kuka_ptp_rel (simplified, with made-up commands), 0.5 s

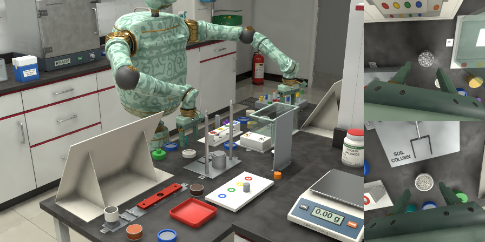R joints 83 39 -110 111 92 -82 102, 395 -166 68, 1 -1 -100, -1 -100 1, 73. L joints 91 52 -117 62 122 -70 10, 527 469 79, 0 0 -100, -27 -96 0, 65. Torso joints 342. Base. Camera 1498 -1455 794, -62 70 -35, 76 65 -3

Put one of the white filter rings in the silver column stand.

R: PTP_REL {A1 -4.70, A2 -1.78, A3 -0.62, A4 -4.26, A5 -5.34, A6 3.10, A7 -1.24}
L: PTP_REL {A1 0.05, A2 0.00, A3 -0.06, A4 0.04, A5 0.01, A6 0.02, A7 0.02}
